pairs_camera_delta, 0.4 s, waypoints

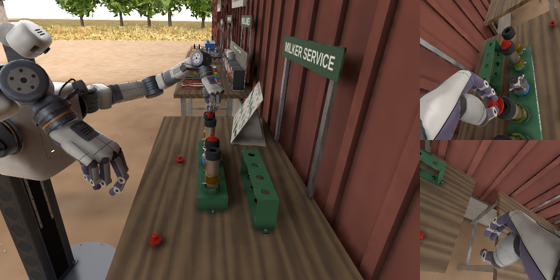R -207 89 520, -3 91 42, 98 12 -19, 24, tips 15 27 124, 24 66 125, 6 67 125, -10 40 66, -21 39 59. L 3 -135 1144, -2 90 43, -53 -37 76, 8, tips 15 -33 124, 24 -55 125, 6 -57 126, -10 -43 56, -22 -42 51. Base. Camera 641, 1 -90 -43

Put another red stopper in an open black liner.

R: position x=+0 y=+0 z=+0 thumb thumb_x=+0 thumb_y=+0 thumb_z=+0 index index_x=+0 index_y=+1 index_z=+1 middle middle_x=+0 middle_y=+0 middle_z=+0 ring ring_x=+0 ring_y=+0 ring_z=+0 little little_x=+0 little_y=+0 little_z=+0 | L: position x=-1 y=+4 z=+0 rotation rx=-0.5 ry=+0.4 rz=-0.9 grip=-8 thumb thumb_x=+0 thumb_y=-12 thumb_z=-4 index index_x=-1 index_y=+6 index_z=-2 middle middle_x=+0 middle_y=+7 middle_z=-3 ring ring_x=+0 ring_y=+0 ring_z=+0 little little_x=+0 little_y=+0 little_z=+0
